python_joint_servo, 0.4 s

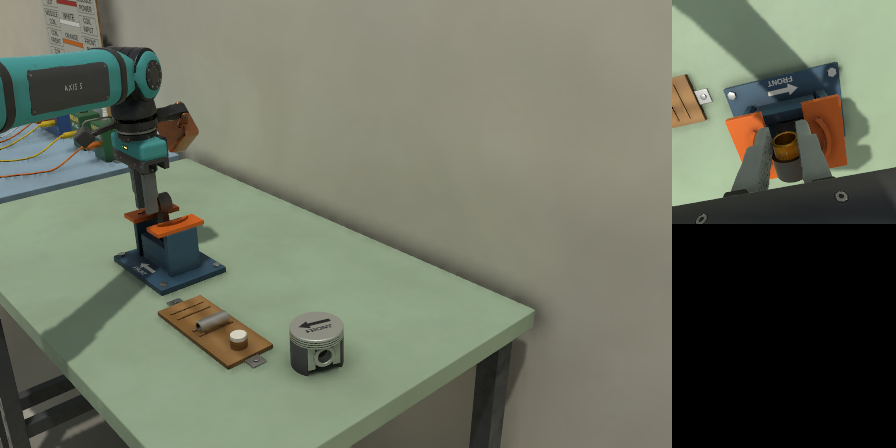R joints -57 7 89 0 83 33, 425 566 133, 1 0 -100, -41 91 0, 24. Camera 403 -574 571, 28 87 -40, 95 -31 -1
arm.servo_j([-1.002, 0.125, 1.554, -0.006, 1.455, 0.583])
arm.gripper.move(0.024)

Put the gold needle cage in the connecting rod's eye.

arm.servo_j([-0.997, 0.134, 1.543, -0.006, 1.457, 0.578])
arm.gripper.move(0.000)
